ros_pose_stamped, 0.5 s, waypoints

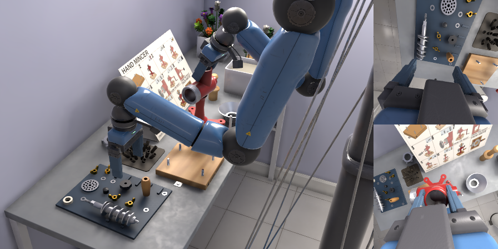R 421 -109 292, 46 -8 -89, -19 -98 -1, 52. L 472 272 176, 0 0 -100, 0 -100 0, 94. Base. Camera -55 1015 901, 35 -75 -55, -90 -43 1
right_pose: {position: {x: 0.4211, y: -0.1086, z: 0.2920}, orientation: {x: 0.966, y: -0.095, z: 0.238, w: 0.016}}
right_gripper: {position: 0.0517}
left_pose: {position: {x: 0.4723, y: 0.2718, z: 0.1757}, orientation: {x: -1.000, y: 0.000, z: 0.001, w: 0.000}}
left_gripper: {position: 0.0940}
base: {forward: 0.0000, left: 0.0000, turn_left: 0.000}

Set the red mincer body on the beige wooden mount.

right_pose: {position: {x: 0.4010, y: 0.0038, z: 0.2606}, orientation: {x: 0.972, y: 0.006, z: 0.233, w: 0.001}}
right_gripper: {position: 0.0418}
left_pose: {position: {x: 0.4714, y: 0.2720, z: 0.1762}, orientation: {x: -1.000, y: 0.000, z: 0.000, w: 0.000}}
